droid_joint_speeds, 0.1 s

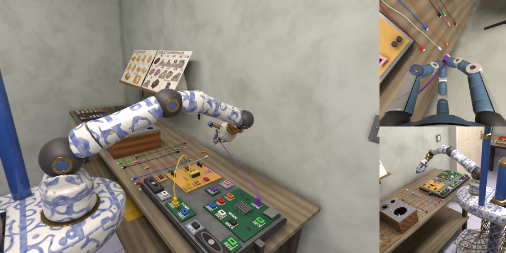R joints 9 62 -5 50 58 75 -47, 725 63 183, 20 75 -64, 91 9 39, 6, tips 0 -9 147, 15 9 147, -6 4 146. Torso joints 563. Base. Camera 17 -637 588, 57 75 -33, 80 -60 2

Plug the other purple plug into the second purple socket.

[0.00, 0.00, 0.00, 0.00, 0.00, 0.00, 0.00, 0.96, 0.000, 0.000, 0.000, 0.000, 0.000, 0.000, 0.000, 0.000, 0.000, 0.000, 0.000, 0.000, 0.00]
